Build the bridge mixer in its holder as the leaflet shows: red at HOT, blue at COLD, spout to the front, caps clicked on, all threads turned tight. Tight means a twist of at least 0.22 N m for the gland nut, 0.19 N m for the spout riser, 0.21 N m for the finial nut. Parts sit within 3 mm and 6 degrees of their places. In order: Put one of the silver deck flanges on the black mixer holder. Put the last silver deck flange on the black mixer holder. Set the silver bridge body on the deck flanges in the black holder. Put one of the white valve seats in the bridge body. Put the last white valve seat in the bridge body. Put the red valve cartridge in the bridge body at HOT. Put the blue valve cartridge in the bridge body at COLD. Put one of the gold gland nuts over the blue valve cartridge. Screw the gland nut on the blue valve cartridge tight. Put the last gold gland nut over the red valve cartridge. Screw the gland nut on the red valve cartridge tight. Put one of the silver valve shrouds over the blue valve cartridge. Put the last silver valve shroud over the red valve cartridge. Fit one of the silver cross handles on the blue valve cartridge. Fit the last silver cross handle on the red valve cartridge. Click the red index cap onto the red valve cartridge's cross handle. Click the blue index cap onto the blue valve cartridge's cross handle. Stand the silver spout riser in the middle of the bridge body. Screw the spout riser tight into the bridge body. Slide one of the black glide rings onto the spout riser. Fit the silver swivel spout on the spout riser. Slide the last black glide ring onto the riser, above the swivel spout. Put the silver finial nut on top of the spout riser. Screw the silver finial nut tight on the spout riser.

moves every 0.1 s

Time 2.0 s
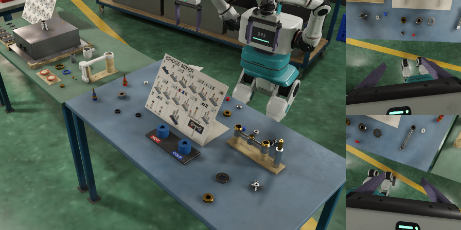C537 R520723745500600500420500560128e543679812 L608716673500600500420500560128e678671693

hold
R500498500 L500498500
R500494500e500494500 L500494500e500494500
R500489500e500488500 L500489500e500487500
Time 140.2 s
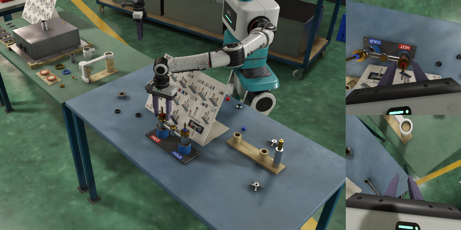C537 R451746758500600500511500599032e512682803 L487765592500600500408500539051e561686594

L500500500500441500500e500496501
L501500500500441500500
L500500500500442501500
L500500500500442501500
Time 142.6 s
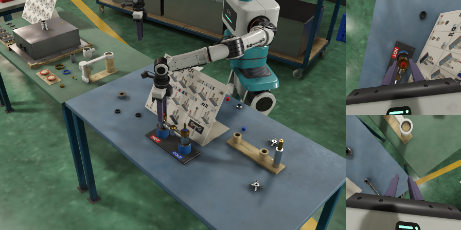C537 R451746758500600500511500599032e512682803 L487765592500600500531500595040e560679597

hold
hold
hold
L500500500500525500500
L500500500500550500500
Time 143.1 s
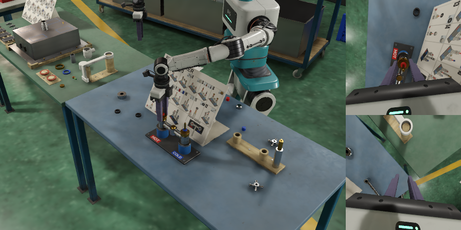C537 R451746758500600500511500599032e512682803 L487765592500600500555500584040e560679596

L500500500500557500500
L500500500500558500500
L500500500500558500500
L500500500500558500500
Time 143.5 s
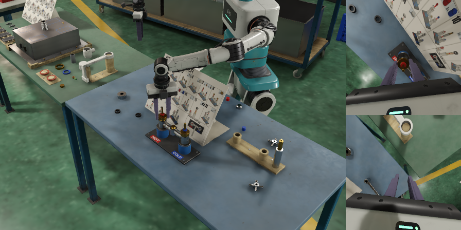C537 R451746758500600500511500599032e512682803 L487765592500600500599500511040e560681595

L500500500500559500500
L500500500500559500500
L500500500499558500500e500500500
L500500500499558500500
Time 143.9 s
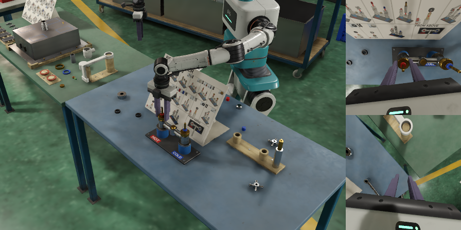C537 R451746758500600500511500599032e512682803 L487765592500600500571500429040e561683595

L500500500500559500500
L500500500500559499500
L500500500500558500500
L500500500500558500500
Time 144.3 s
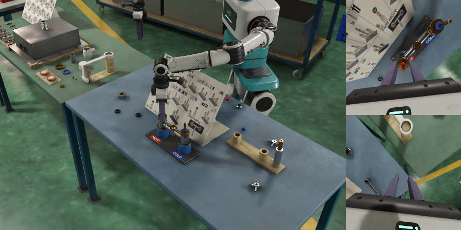C537 R451746758500600500511500599032e512682803 L487765592500600500489500401040e561684595

L500500500500558500500e501500500
L500500500500558500500
L500500500500559500500
L500500500500559500500
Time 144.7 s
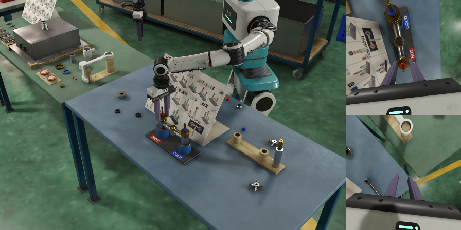C537 R451746758500600500511500599032e512682803 L487765592500600500416500446040e561685595

L500500500500558500500
L500500500500558500500
L500500500500558500500e501500500
L500500500500559500500
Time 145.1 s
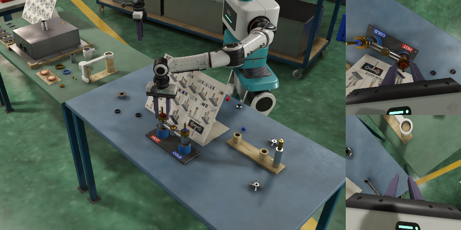C537 R451746758500600500511500599032e512682803 L487765592500600500405500531040e561686594

L500500500500559500500
L500500500500558500500
L500500500500558500500
L500500500500555500511e501499500
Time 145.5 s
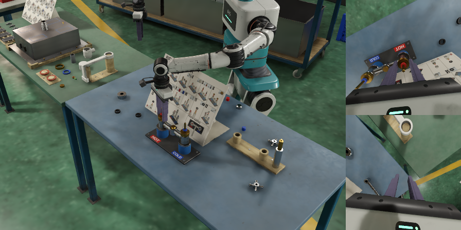C537 R451746758500600500511500599032e512682803 L487765592500600500464500593040e561688594

L500500500500536500500
L500500500500514500500
L500500500500503500500
hold
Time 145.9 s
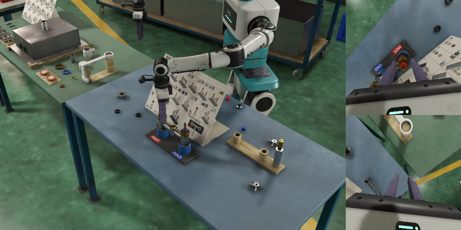C537 R451746758500600500511500599032e512682803 L487765592500600500486500599051e561687594

L500500500500500500500
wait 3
L500500500500477500500
L500500500500454500500
L500500500500446500500
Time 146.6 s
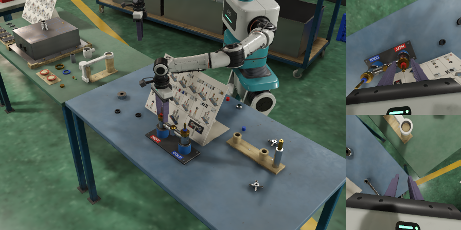C537 R451746758500600500511500599032e512682803 L487765592500600500445500583051e561687594

L500500500500445500500
L500500500500445500500
L500500500500446500500e499495501
L500500500500446501500
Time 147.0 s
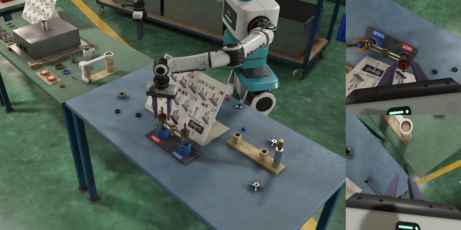C537 R451746758500600500511500599032e512682803 L487765592500600500401500515051e561686595

L500499500500445501500
L500500500500445500500
L500500500500446500500
L500501500500446500500
